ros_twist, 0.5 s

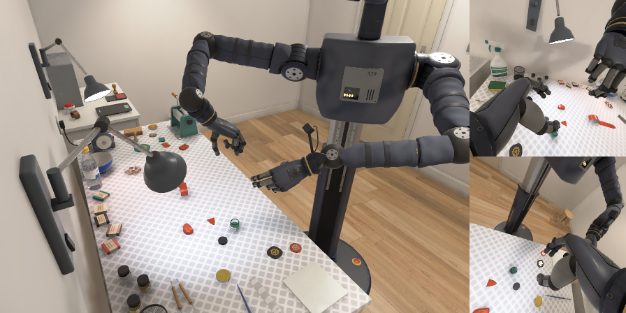R 358 -399 363, 0 0 -100, -42 91 0, 48, tips 15 16 124, 24 78 125, 7 79 125, -10 41 66, -21 39 60. L 408 -264 322, -40 -70 -59, -86 50 0, 60, tips 15 -9 124, 24 -84 126, 7 -84 125, -10 -40 66, -21 -39 60. Camera 1207 -129 883, -82 -24 -52, -27 96 0

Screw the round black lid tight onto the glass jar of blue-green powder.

right_twist: {linear: {x: 0.000, y: -0.001, z: -0.036}, angular: {x: 0.00, y: 0.00, z: 0.00}}
right_gripper: {position: 0.048}
right_thumb: {thumb_x: 0.000, thumb_y: 0.000, thumb_z: 0.000}
right_index: {index_x: 0.000, index_y: 0.000, index_z: 0.000}
right_middle: {middle_x: 0.000, middle_y: 0.000, middle_z: 0.000}
right_ring: {ring_x: 0.000, ring_y: 0.000, ring_z: 0.000}
right_little: {little_x: 0.000, little_y: 0.000, little_z: 0.000}
left_twist: {linear: {x: 0.001, y: 0.000, z: -0.034}, angular: {x: 0.00, y: 0.00, z: 0.00}}
left_gripper: {position: 0.060}
left_thumb: {thumb_x: 0.000, thumb_y: 0.000, thumb_z: 0.000}
left_index: {index_x: 0.000, index_y: 0.000, index_z: 0.000}
left_middle: {middle_x: 0.000, middle_y: 0.000, middle_z: 0.000}
left_ring: {ring_x: 0.000, ring_y: 0.000, ring_z: 0.000}
left_little: {little_x: 0.000, little_y: 0.000, little_z: 0.000}
